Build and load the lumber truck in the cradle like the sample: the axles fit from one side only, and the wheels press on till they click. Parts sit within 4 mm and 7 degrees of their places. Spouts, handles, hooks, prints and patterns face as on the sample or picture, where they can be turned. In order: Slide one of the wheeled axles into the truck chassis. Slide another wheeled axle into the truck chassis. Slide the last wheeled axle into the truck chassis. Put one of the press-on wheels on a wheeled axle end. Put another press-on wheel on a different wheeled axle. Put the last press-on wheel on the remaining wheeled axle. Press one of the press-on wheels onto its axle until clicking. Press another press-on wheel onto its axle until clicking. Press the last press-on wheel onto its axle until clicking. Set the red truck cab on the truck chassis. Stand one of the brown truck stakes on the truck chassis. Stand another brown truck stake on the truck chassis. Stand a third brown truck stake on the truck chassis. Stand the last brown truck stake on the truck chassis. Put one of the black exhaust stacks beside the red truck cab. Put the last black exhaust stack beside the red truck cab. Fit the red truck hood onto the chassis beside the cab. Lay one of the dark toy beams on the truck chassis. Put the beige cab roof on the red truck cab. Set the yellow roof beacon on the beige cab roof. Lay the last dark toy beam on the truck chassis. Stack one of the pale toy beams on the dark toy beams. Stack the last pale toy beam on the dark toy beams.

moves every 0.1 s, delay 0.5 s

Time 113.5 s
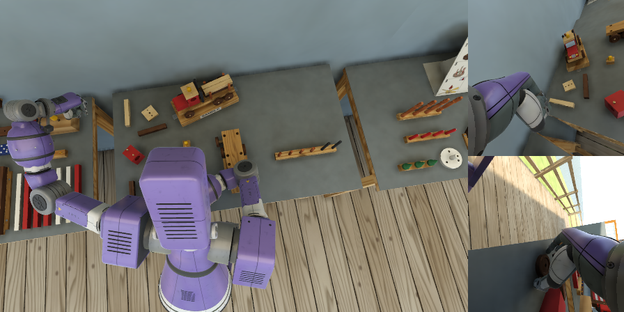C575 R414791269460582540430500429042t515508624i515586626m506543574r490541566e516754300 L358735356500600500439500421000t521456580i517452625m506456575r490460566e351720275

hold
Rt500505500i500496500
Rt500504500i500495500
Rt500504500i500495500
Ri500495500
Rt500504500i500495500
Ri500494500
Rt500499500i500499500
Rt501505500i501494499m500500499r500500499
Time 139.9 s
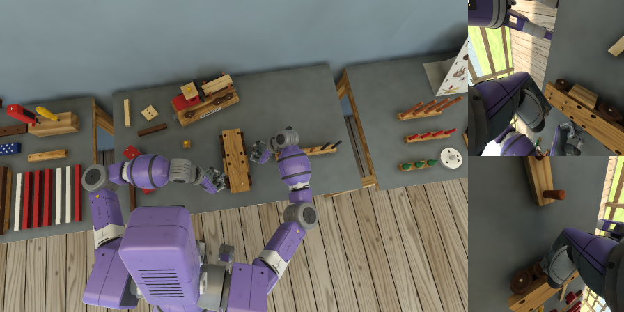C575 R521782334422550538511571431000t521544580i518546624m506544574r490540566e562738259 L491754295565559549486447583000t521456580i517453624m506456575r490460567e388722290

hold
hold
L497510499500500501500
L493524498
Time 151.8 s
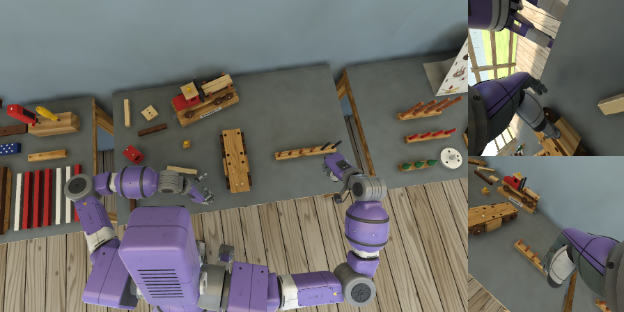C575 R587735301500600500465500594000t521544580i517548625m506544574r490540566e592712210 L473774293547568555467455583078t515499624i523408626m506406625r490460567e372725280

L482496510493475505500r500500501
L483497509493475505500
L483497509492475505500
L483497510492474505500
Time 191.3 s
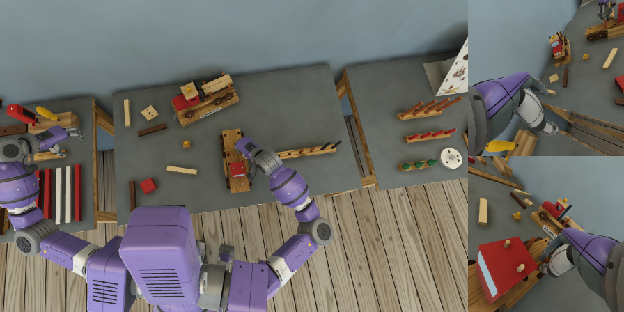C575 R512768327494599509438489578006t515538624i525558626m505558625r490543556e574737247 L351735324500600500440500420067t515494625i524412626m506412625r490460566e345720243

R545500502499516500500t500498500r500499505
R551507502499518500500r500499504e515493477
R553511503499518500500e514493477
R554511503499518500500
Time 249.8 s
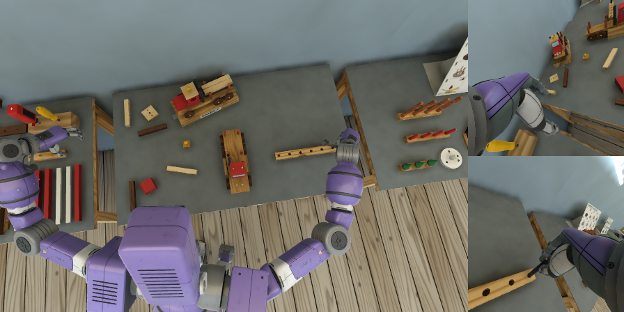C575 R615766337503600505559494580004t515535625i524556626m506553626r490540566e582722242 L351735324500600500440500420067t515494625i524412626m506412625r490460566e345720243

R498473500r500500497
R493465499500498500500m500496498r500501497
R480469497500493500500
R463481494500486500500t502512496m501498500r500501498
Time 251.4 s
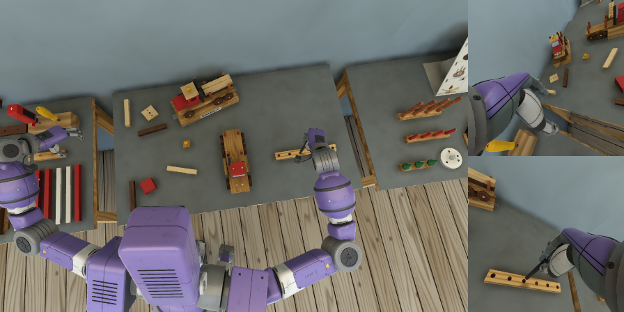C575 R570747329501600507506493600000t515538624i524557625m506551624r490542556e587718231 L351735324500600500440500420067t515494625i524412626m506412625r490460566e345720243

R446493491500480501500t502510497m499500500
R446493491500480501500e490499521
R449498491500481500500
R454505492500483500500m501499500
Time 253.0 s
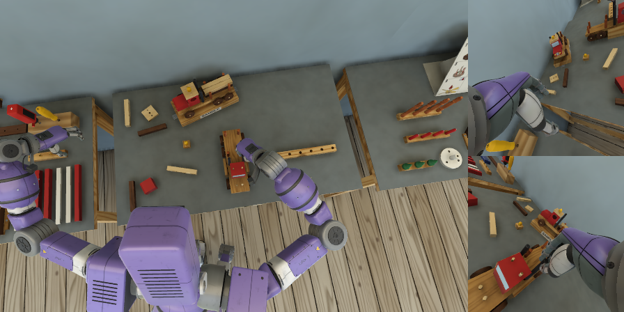C575 R513749318496600505438494578000t515539624i524557626m506551624r490543555e580723246 L351735324500600500440500420067t515494625i524412626m506412625r490460566e345720243

R503502497502500504500
R502502497501500503500
R501501499
R500501500500500501500
hold
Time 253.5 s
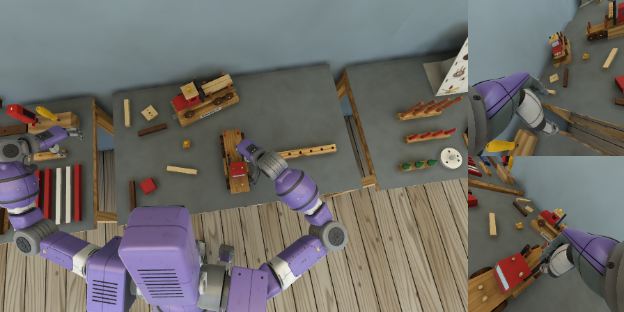C575 R513749318494600506438491578000t515539624i524557626m506551624r490543555e580723244 L351735324500600500440500420067t515494625i524412626m506412625r490460566e345720243

hold
hold
R500501499
R500503499
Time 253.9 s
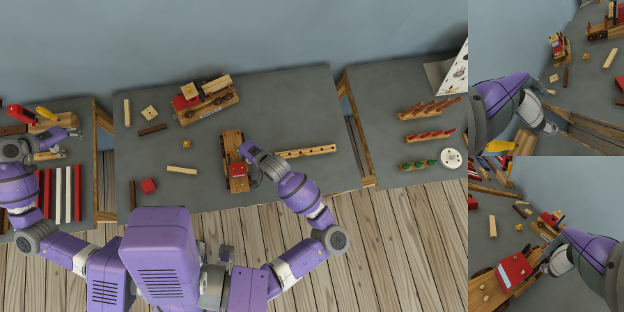C575 R514750317491599507438489578000t515539624i524557626m506551624r490543555e581724242 L351735324500600500440500420067t515494625i524412626m506412625r490460566e345720243

R500505499
R500506500
R500506500
R500506500
R500506500
R500507500t503511496m500501500
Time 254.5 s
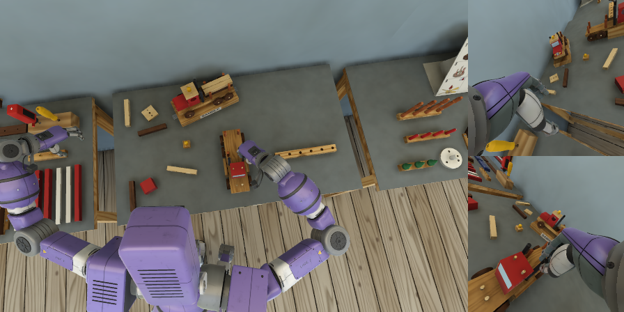C575 R514750317491599507439489578000t515539624i524557626m506551624r490543555e582724241 L351735324500600500440500420067t515494625i524412626m506412625r490460566e345720243

R500508500
R501509500500500500500
R501508500
hold
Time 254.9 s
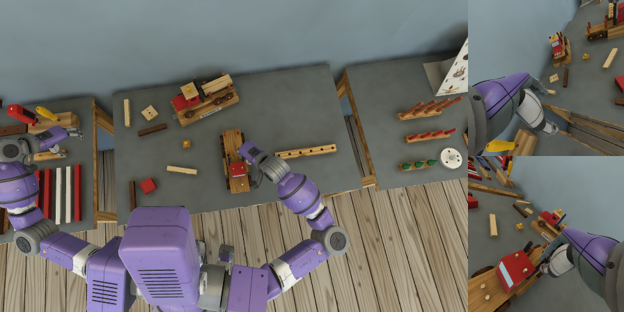C575 R514753317491599507439488578000t515539624i524557626m506551624r490543555e582725241 L351735324500600500440500420067t515494625i524412626m506412625r490460566e345720243

hold
hold
hold
hold
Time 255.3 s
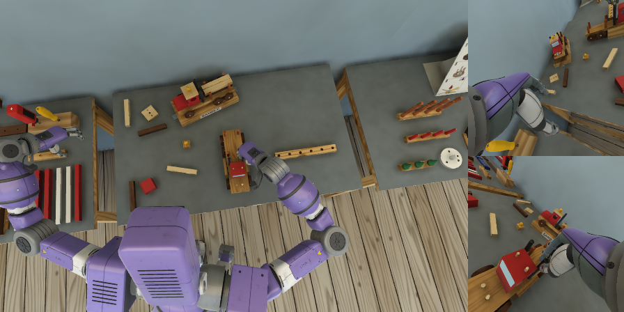C575 R514755317490599508439488578000t515539624i524557626m506552624r490543555e582726240 L351735324500600500440500420067t515494625i524412626m506412625r490460566e345720243

R500503500t501505498i499494498
R500502500t500499500i500499500
Ri500501500m500501500
R500500500t500499500i499502500m500502500
R500492500t500498500i499502499m500503500
R500482500t500497500i500502500m500504501
R500476500t500495500i500503499m500509500r500498504
R500474500i500502500m500507501r500499505
R500469500r500500506e500485506
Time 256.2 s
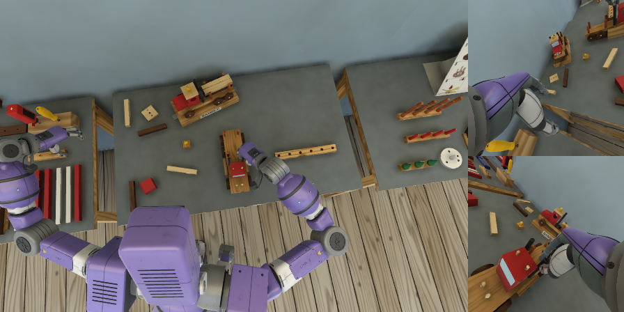C575 R514755317490599507439488578004t515537624i524559626m506552624r490543555e582726241 L351735324500600500440500420067t515494625i524412626m506412625r490460566e345720243

R500466500t500499501r500499506
R500471500i500499500r500499505
R500478500r500499504
R500489500
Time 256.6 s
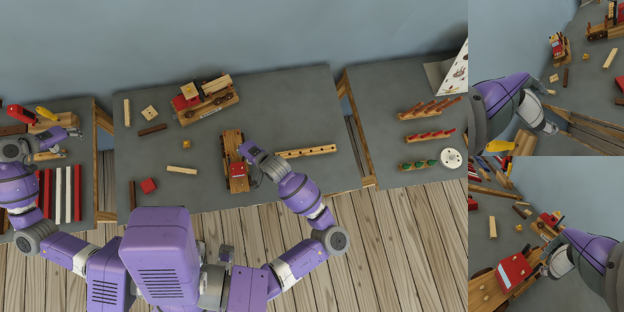C575 R514745317491599507439488578015t515532624i524563625m506561625r490542559e581723242 L351735324500600500440500420067t515494625i524412626m506412625r490460566e345720243

hold
R500500501
hold
hold
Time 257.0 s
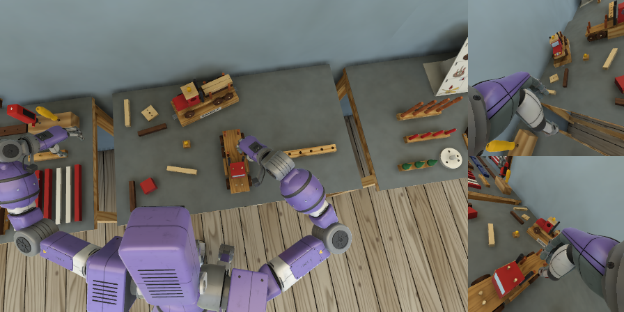C575 R514734317490599508439488578015t514531625i524562626m506561625r490541565e581718245 L351735324500600500440500420067t515494625i524412626m506412625r490460566e345720243

hold
hold
R502500500
R507500501500501500500
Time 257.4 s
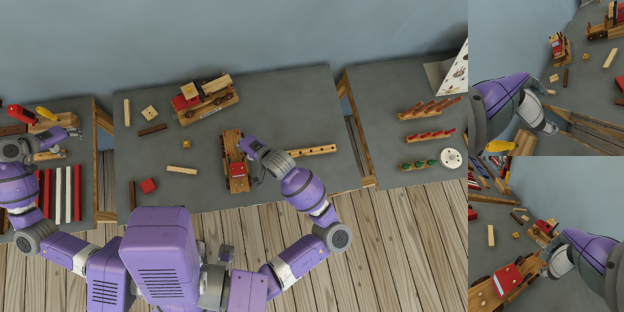C575 R514733317490599507439488578015t515532625i524562626m506561625r490541566e581717245 L351735324500600500440500420067t515494625i524412626m506412625r490460566e345720243

R518501503500503501500e504505492
R532502504500505501500e505509488
R546503504499506501500e507512483
R558505502498507500500e508512479
R570507497497508500500e509513474
R578508490497509499500e510511469
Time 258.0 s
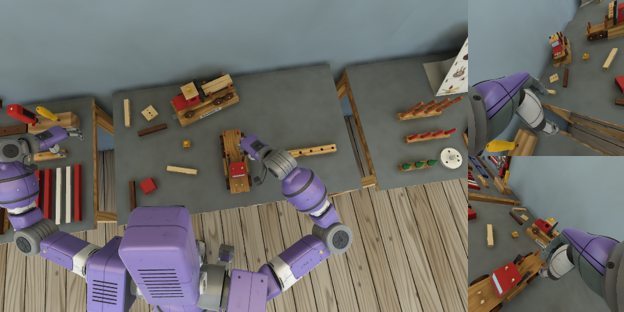C575 R517733318490599508440488579015t515532625i524562626m506561625r490541566e581718244 L351735324500600500440500420067t515494625i524412626m506412625r490460566e345720243

R583509482497509499500e510508467
R585508475497509498500e509505466
R583505468497508497500e508501467
R576502463497506496500e507496470
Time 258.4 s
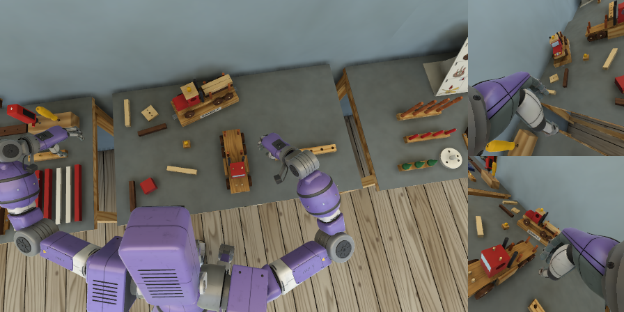C575 R544736318490599506450490586015t515532625i524562626m506561625r490541566e585723235 L351735324500600500440500420067t515494625i524412626m506412625r490460566e345720243

R569498461497505496500e505495472
R558495462497504496500e504492477
R546494466498503496500e504490481
R536493471e503491484
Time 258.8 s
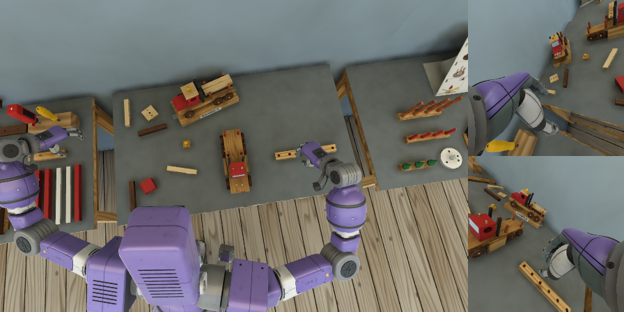C575 R579739307493600503460494592015t515532625i524562626m506561625r490541566e589725221 L351735324500600500440500420067t515494625i524412626m506412625r490460566e345720243

R525493478499501498500e502492490
R515495486499501498500
R507498494499500498500
R502500499
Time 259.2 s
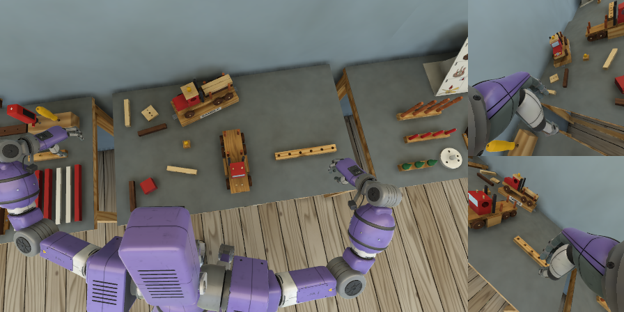C575 R603737292498600501465498594015t515532625i524562626m506561625r490541566e591722210 L351735324500600500440500420067t515494625i524412626m506412625r490460566e345720243

hold
hold
hold
B499500505
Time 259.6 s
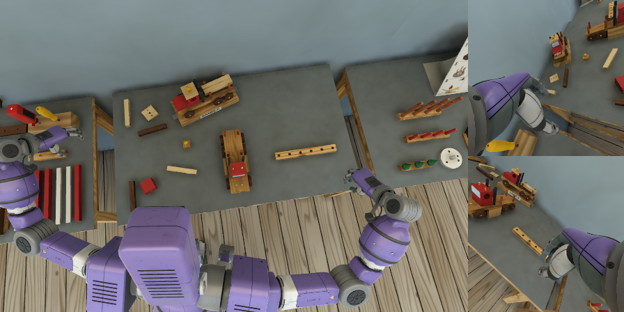C575 R609735287500600500465500594015t515532625i524562626m506561625r490541566e591720207 L351735324500600500440500420067t515494625i524412626m506412625r490460566e345720243

B495499519
B491498537
B487498553
B484497563
B484497565
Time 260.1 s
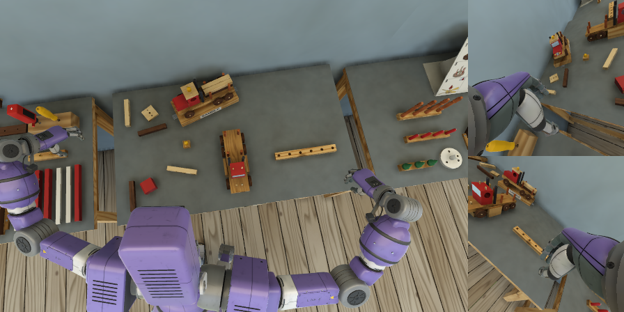C575 R608735288500600500465500594015t515532625i524562626m506561625r490541566e591720208 L351735323500600500440500420067t515494625i524412626m506412625r490460566e345720242

B485497562
B487498551
B491498535
R500500500 B496499516
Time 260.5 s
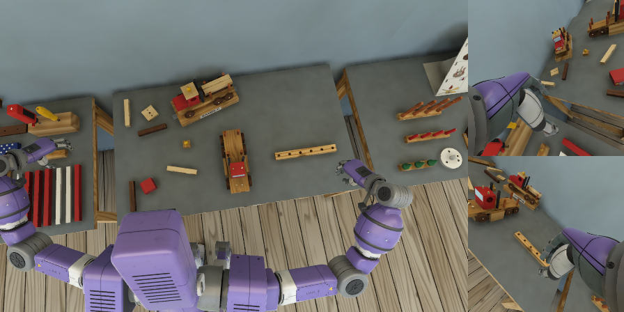C575 R597735299500600500454500589015t515532625i524562626m506561625r490541566e589720220 L337735306500600500450500414067t515494625i524412626m506412625r490460566e340720220

hold
hold
hold
hold
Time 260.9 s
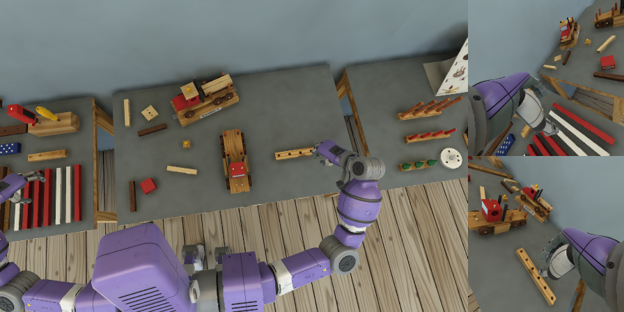C575 R578735314500600500440500580015t515532625i524562626m506561625r490541566e584720233 L320735275500600500466500406067t515495625i524412626m506412625r490460566e338720196

hold
hold
hold
hold
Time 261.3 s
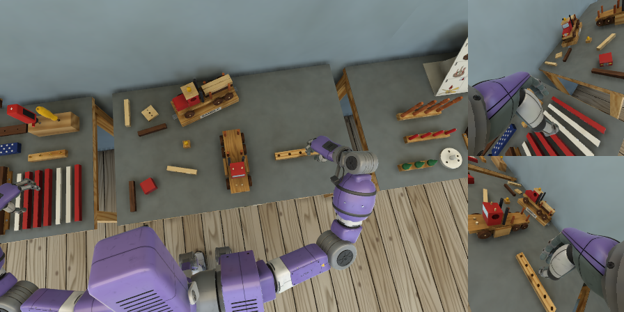C575 R577735315500600500439500579015t515532625i524562626m506561625r490541566e584720234 L320735275500600500466500406067t515494625i524412626m506412625r490460566e338720195

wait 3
L503502502500502500500
L508506504500507500500
L515510507500511500500
L521513509501516500500e501506509
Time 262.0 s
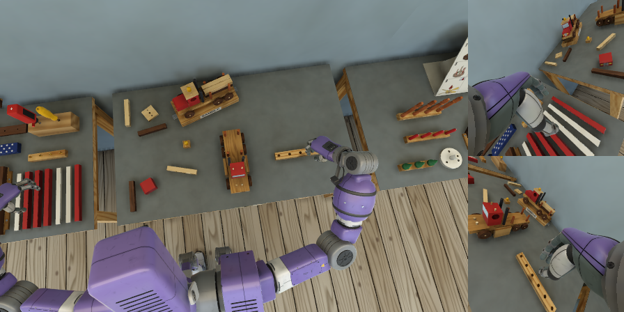C575 R577735315500600500439500579015t515532625i524562626m506561625r490541566e584720234 L320735275500600500466500406067t515494625i524412626m506412625r490460566e338720195

L528516512501521501500e502507511
L534517515502525501500e503508515
L540517517503529500500e504508520
L545516518505532500500e504506522
L550515518506535500500e505505525
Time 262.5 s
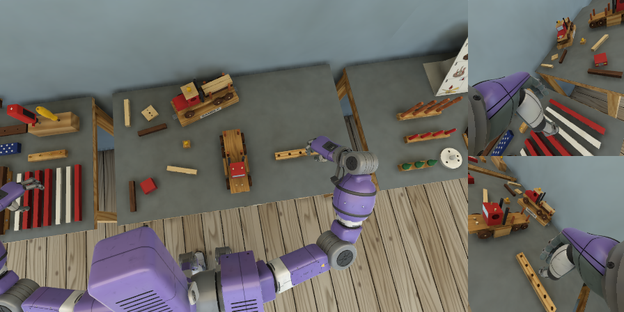C575 R577735315500600500439500579015t515532625i524562626m506561625r490541566e584720234 L326738277500600500452500412067t515494625i524412626m506412625r490460566e338722197

L555513517507538500500e507505528
L558509516508540500500e508502530
L558506514509541500500e509498531
L557504510509541500500e509493530
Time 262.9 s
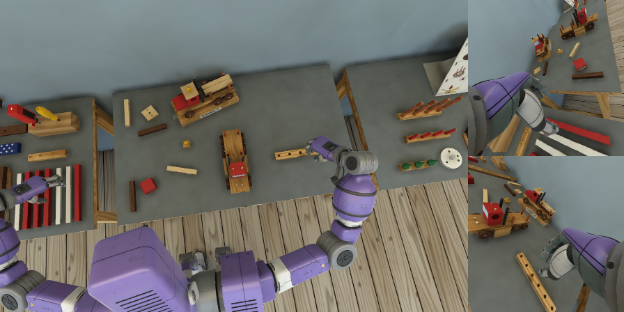C575 R577735315500600500439500579015t515532625i524562626m506561625r490541566e584720234 L342745284499600505421503439067t515494625i524412626m506412625r490460566e340725205

L556502507509540499500e510491530
L552501503509538499500e510489528
L547500500508536499500e510486525
L540499497507533498500e510485523
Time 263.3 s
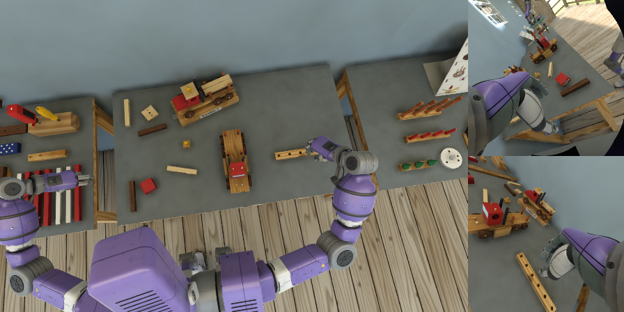C575 R577735315500600500439500579015t515532625i524562626m506561625r490541566e584720234 L366750292504599515401506492067t515494625i524412626m506412625r490460566e343726218

L534499495505530498500e510485521
L528499494504526499500e509485518
L522499494503522499500e508486515
L516499495502517499500e506487510
